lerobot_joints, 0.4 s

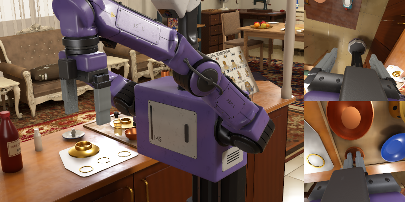R joints 149 65 -124 131 107 -70 -92, -172 -436 958, 0 0 -100, -100 2 0, 12. L joints 140 -3 19 24 57 -158 80, 561 170 1409, 0 0 -100, 0 -100 0, 94. Torso joints 825. Base. Camera 1051 855 1684, -67 -68 -29, -70 71 -3
{"right_j1.pos": 149.0, "right_j2.pos": 65.3, "right_j3.pos": -124.1, "right_j4.pos": 130.7, "right_j5.pos": 106.8, "right_j6.pos": -70.3, "right_j7.pos": -92.1, "right_grip.pos": 13, "left_j1.pos": 139.7, "left_j2.pos": -2.9, "left_j3.pos": 19.4, "left_j4.pos": 23.8, "left_j5.pos": 57.0, "left_j6.pos": -157.7, "left_j7.pos": 80.1, "left_grip.pos": 100, "t1.pos": 825.4, "forward.pos": 0.0, "left.pos": 0.0, "turn_left.pos": 0.0}

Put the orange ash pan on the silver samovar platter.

{"right_j1.pos": 144.4, "right_j2.pos": 63.2, "right_j3.pos": -123.4, "right_j4.pos": 132.0, "right_j5.pos": 105.3, "right_j6.pos": -74.0, "right_j7.pos": -89.3, "right_grip.pos": 0, "left_j1.pos": 139.8, "left_j2.pos": -2.8, "left_j3.pos": 19.2, "left_j4.pos": 24.2, "left_j5.pos": 56.4, "left_j6.pos": -157.0, "left_j7.pos": 79.4, "left_grip.pos": 100, "t1.pos": 826.0, "forward.pos": 0.1, "left.pos": 0.0, "turn_left.pos": 0.0}
